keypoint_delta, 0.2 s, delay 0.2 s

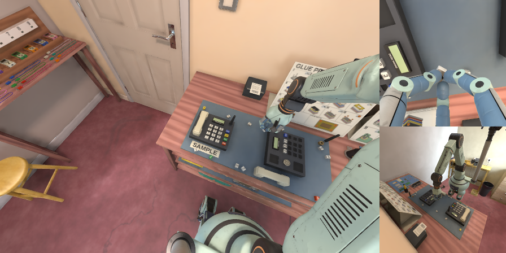R 371 581 316, -1 100 0, -43 -1 90, 6, tips 0 -11 147, 8 6 148, -10 6 147. Base. Camera 1508, 0 88 48, 100 0 0

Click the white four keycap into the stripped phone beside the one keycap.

R586507429506501511495501487t500511495i487492492m511493494 B500500500
